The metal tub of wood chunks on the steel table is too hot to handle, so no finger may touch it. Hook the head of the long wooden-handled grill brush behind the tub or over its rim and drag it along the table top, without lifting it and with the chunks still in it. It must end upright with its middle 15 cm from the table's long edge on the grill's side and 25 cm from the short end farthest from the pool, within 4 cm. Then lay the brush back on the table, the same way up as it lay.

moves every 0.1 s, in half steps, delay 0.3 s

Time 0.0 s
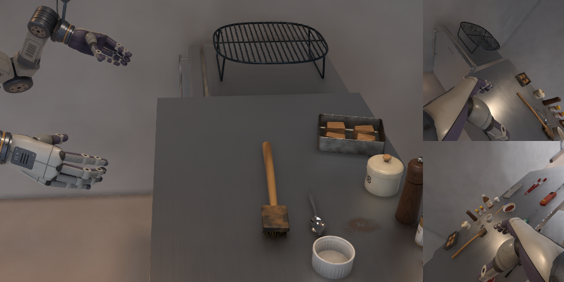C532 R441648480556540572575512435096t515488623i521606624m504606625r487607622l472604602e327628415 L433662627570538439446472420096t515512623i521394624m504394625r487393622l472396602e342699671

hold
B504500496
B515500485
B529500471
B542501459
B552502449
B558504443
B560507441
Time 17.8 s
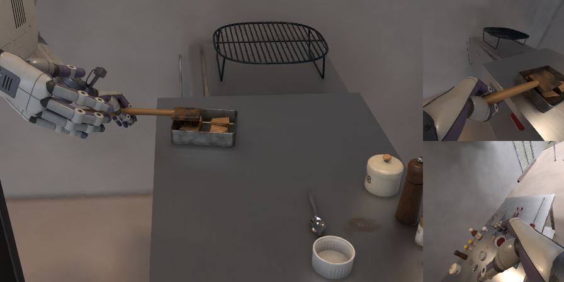C532 R458597443577540549549512413096t515488623i521606624m504606625r487607622l472604602e329577420 L442711620564574482480494402000t516456622i521449624m505457623r487453622l473451608e354645658

L504490501
L508480501
L513456499498500499500
L519438494498502499500e511490517
L531432486500508500500
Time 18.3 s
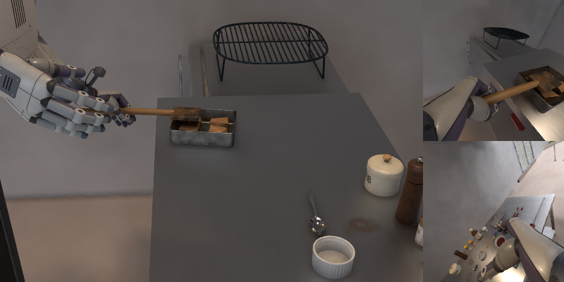C532 R458597443577540549549512413096t515488623i521606624m504606625r487607622l472604602e329577420 L442710620564574482480494402000t516456622i521449624m505457623r487453622l473451608e353645658

L544438478500516500500
L560456464501526503500
L572472454502534501500e574522519
R500500500 L579482448502538501500i497524487e587522519
L581486447502540501500e592518517
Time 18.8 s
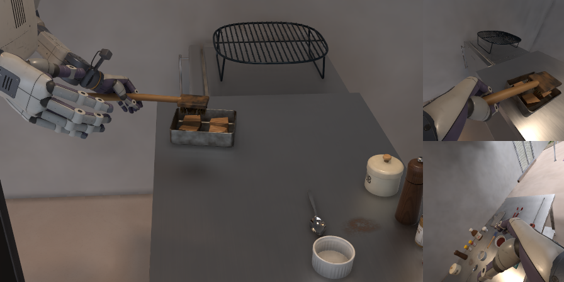C532 R458597443577540549549512413096t515488623i521606624m504606625r487607622l472604602e329577420 L450696616562575477473493404000t516456622i521449624m505457623r487453622l473451608e357644662

L581486447502540501500e591514512
L580486444502540501500e593510508
L580486444502540501500e593506507
L582486445502540501500e595502503
L582490445502540501500e594500498
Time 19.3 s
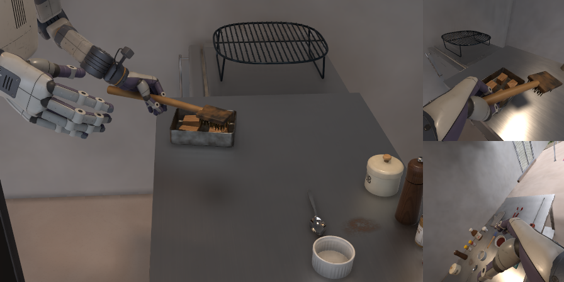C532 R458597443577540549549512413096t515488623i521606624m504606625r487607622l472604602e329577420 L469692602550577460443494418000t516456623i522449625m505457622r487453622l473451608e378649666

L585494444502540501500i497524486e595498490
L586504440502538501500e592502481
L589512439502538501500t504479490
L592520436499538502500
L594524435499538502500
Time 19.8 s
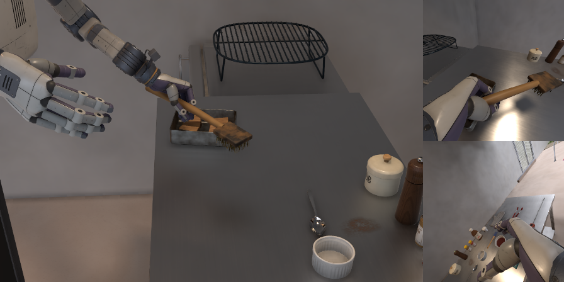C532 R458597443577540549549512413096t515488623i521606624m504606625r487607622l472604602e329577420 L490690587532579448419495442000t516456623i521449624m505458622r487453622l473451608e402650666

L594526435501536503500
L595528433502536501500
L594528430502538501500
L594528430502538501500
L593526432501538503500
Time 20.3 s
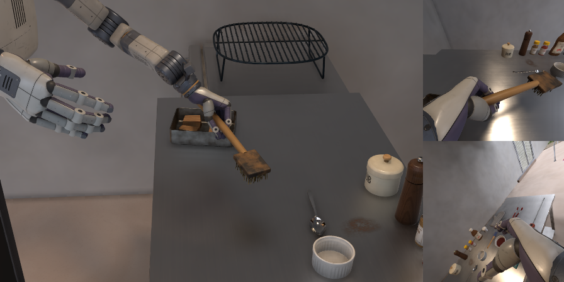C532 R458597443577541549549512413096t515488623i521606624m504606625r487607622l472604602e329577420 L512696571512581442405494471000t516456622i521449624m505458622r487453622l473451608e425651656

L591530433499536502500
L583534443500532500500
L568542455500528500500
L545548472500520500500
L523550485500512500500
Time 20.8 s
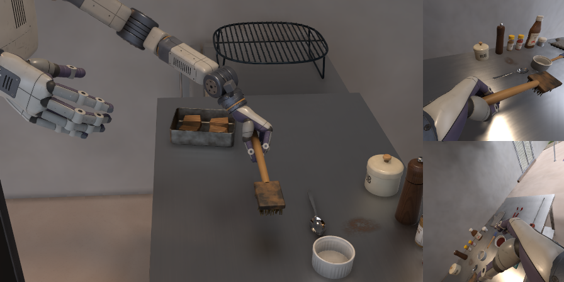C532 R458597443577541549549512413096t515488623i521606624m504606625r487607622l472604602e329577420 L535703554492581442400492503000t516456622i521449624m505458622r487453622l473451608e450646638

L506542496500506500500
L500524500
L497512501
L498504499
hold
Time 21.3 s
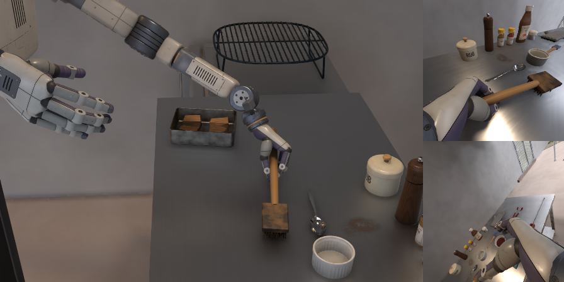C532 R458597443577540549549512413096t515488623i521606624m504606625r487607622l472604602e329577420 L543714549484582445402492516000t516456622i521449624m505458622r487453622l473451608e459644617

hold
hold
L498500499
hold
L498500499
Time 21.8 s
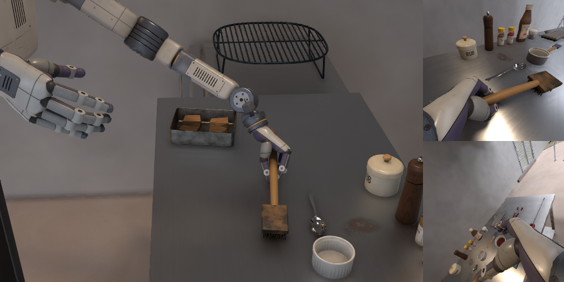C532 R458597443577540549549512413096t515488623i521606624m504606625r487607622l472604602e329576420 L543715550484582445402492516000t516456622i521449624m505458622r487454621l473451608e458644615

hold
L498500499
hold
hold
Lt502489496i498513494m500502499
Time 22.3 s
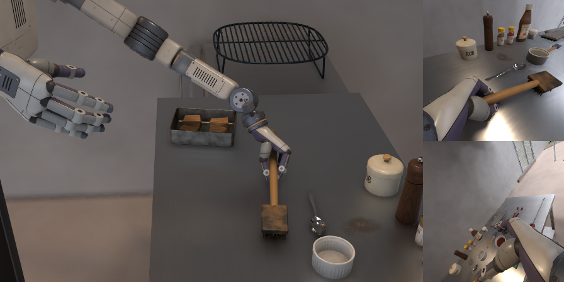C532 R458597443577540549549512413096t515488623i521606624m504606625r487607622l472604602e329576420 L543715549484582445402492516000t516456622i521449624m505458622r487454621l473451608e458644616

Lt500499500i500501500m500501500
Lt500502500i501498500m500498500r500498500l500498500
Lt500504500i501497500m500495501r500496500l499495500
Lt499512500i501488500m500481503r499484500l498486501
L500500500t498526501i500481499m500476503r499474500l499480501
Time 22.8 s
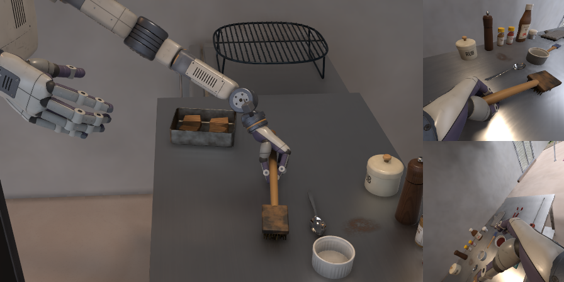C532 R458597443577540549549512413096t515488623i521606624m504606625r487607622l472604602e329576420 L543715549484582445402492516000t516457623i521446625m505458623r487454621l473451608e458644616

Lt498528501i500480499m500477502r500470500l500485501
Lt499523499i499485498r501478499l501488500
Lt500503501i499498501m499494500r502484499l501493500
Lt500494501i500504501l501496500
Lt500491501i500506501r500493500
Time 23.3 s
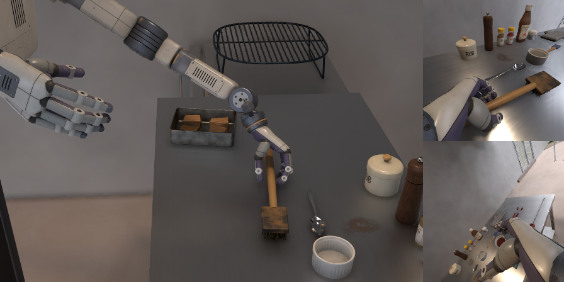C532 R458597443577540549549512413096t515488623i521606624m504606625r487607622l472604602e329576420 L543714549484582444402492516039t515483624i521425624m505432625r487427620l472430609e458644616

Lr500497501
Lr500499501
Lr500502502
L500498500t500512500i500487500m500487500r499494501l500487500
L501492503t500513500i500486500m500485500r499491501l500486500
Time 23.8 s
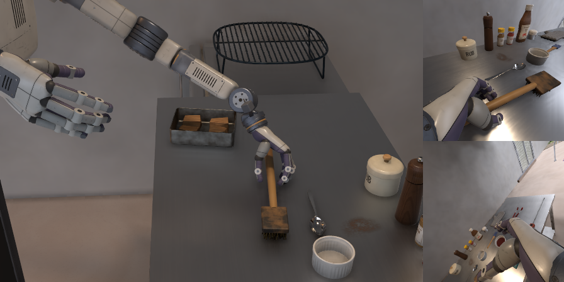C532 R458597443577540549549512413096t515488623i521606624m504606625r487607622l472604602e329576420 L543714549484582445402492516037t514479624i521427625m504428625r489416619l473425609e458644616

L502478507r498490501
L504460512r499498501
L505446517m500499500r499504501e508476543
L506440519r500505500e509472546
L506434524r500504500
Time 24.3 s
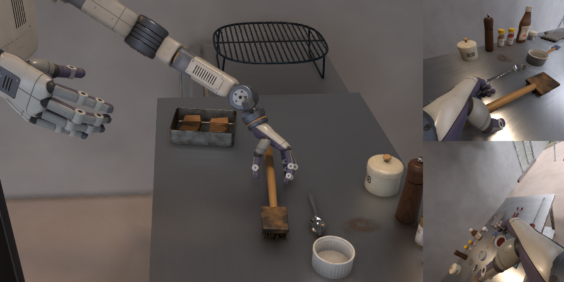C532 R458597443577540549549512413096t515488623i521606624m504606625r487607622l472604602e329577421 L543712550484582445402492516062t514491624i521414625m504414625r488407621l473411609e458644618

L507426526
L511418529
L511418534
L508428531
L507446522
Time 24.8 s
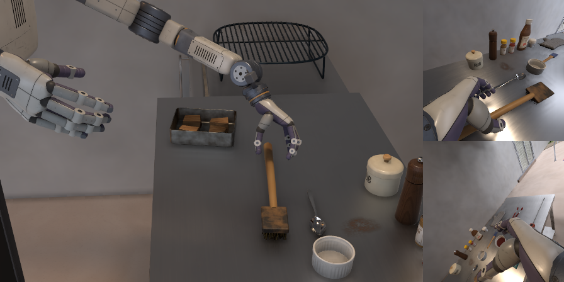C532 R458597443577540549549512413096t515488623i521606624m504606625r487607622l472604602e329576421 L545695556485582445402492516064t514492624i521414625m504413625r488413622l473411609e460638629

L502470511
L502488505
hold
hold
hold
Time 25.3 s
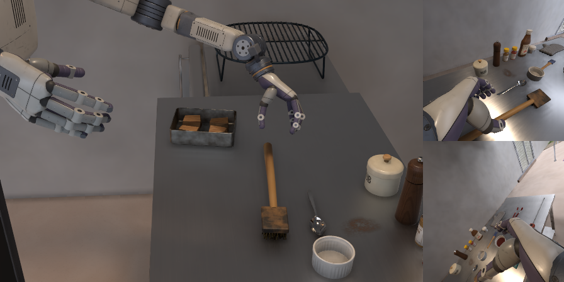C532 R458597443577540549549512413096t515488623i521606624m504606625r487607622l472604602e329576421 L546681562484582445402492516064t514492624i521414625m504413625r488413622l473411609e461632637

hold
hold
hold
L500500500
hold
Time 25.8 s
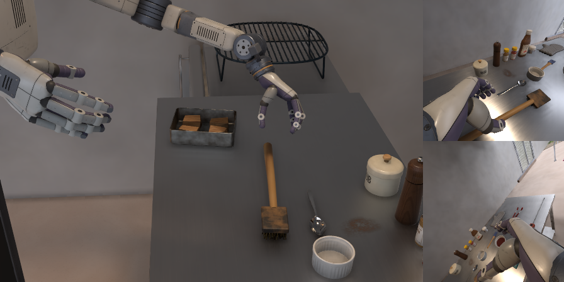C532 R458597443577540549549512413096t515488623i521606624m504606625r487607622l472604602e329576420 L546681562484582444402492516064t514492624i521414625m504413625r488413622l473411609e461632637

hold
hold
hold
hold
hold
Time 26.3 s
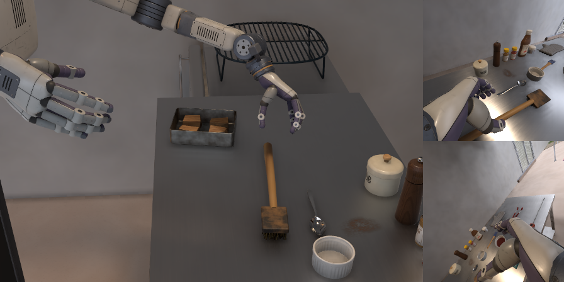C532 R458597443577540549549512413096t515488623i521606624m504606625r487607622l472604602e329576420 L546681562484582444402492516064t514492624i521414625m504413625r488413622l473411609e461632637

hold
hold
hold
hold
hold
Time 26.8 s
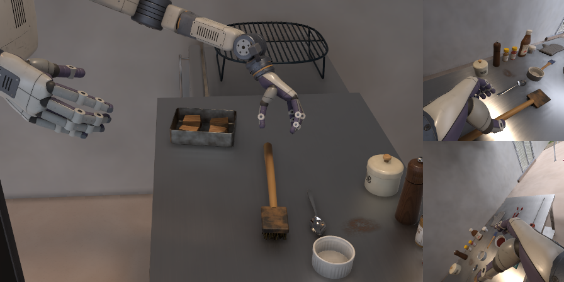C532 R458597443577540549549512413096t515488623i521606624m504606625r487607622l472604602e329576420 L546681562484582444402492516064t514492624i521414625m504413625r488413622l473411609e461632637

done
